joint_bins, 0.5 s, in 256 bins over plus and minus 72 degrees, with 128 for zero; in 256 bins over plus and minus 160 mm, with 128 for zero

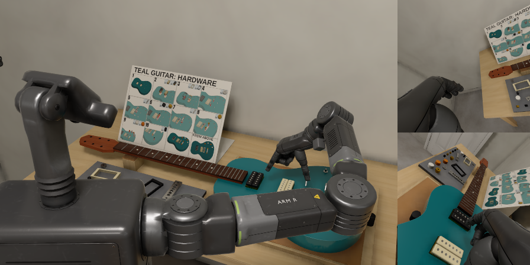R joints 91 84 -78 77 123 -85 -72, 422 -502 114, 1 0 -100, 42 91 0, 71, tips 15 -12 123, 16 105 124, 6 44 78, -10 40 66, -22 39 59. L joints 137 51 -67 95 95 -115 46, 389 268 460, 1 -1 -100, -100 0 -1, 96, tips 15 12 123, 21 -106 124, 4 -106 125, -13 -107 122, -28 -104 102. Torso joints 232. Base. Camera -529 -263 817, 86 2 -51, 1 -100 -2

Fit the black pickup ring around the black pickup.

126 130 129 143 125 139 144 190 128 128 128 128 128 128 128 128 127 128 128 128 128 128 128 128 128 128 128 128 128 128 255 128 128 128 128 128 128 128 128 128 128 128 128 128 128 128 128 128 128 128
